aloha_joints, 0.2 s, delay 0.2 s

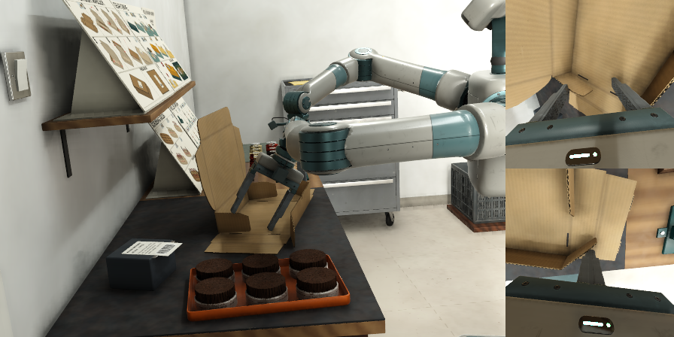R joints 110 35 -116 100 105 -74 61, 611 -204 47, -1 0 -100, -4 -100 0, 0. L joints 90 28 -94 106 57 -92 10, 698 140 46, 50 20 -84, -78 -31 -54, 102. Torso joints 528. Base. Camera 333 1547 519, 24 -94 -23, -97 -23 -8
[1.579, 0.487, -1.638, 1.845, 0.996, -1.604, 0.177, 0.80, 1.921, 0.620, -2.033, 1.750, 1.824, -1.288, 1.063, 0.00, 0.528, 0.000, 0.000, 0.000]

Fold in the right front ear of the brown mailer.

[1.562, 0.487, -1.640, 1.813, 1.021, -1.577, 0.142, 0.81, 1.864, 0.431, -2.015, 1.560, 1.854, -1.271, 1.063, 0.00, 0.526, 0.000, 0.000, 0.000]
